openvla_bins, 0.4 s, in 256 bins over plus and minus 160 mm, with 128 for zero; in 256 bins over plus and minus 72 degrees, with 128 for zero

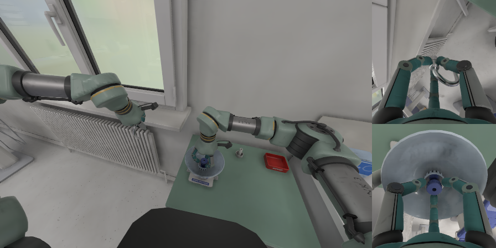R 84 171 579, 0 79 62, -58 50 -64, 38, tips 0 -27 146, 23 13 146, -23 13 146. L -194 -4 534, 2 33 94, 68 68 -25, 14, tips 0 15 147, 12 -7 146, -14 -7 146. Base. Camera 609, 0 -78 -62

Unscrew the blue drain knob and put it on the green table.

127 128 128 128 192 179 60 128 129 128 126 127 128 130 127 128 128 128 128 128 128 128 0 128 128 128 128 128 128 128 128 128 128 128 128
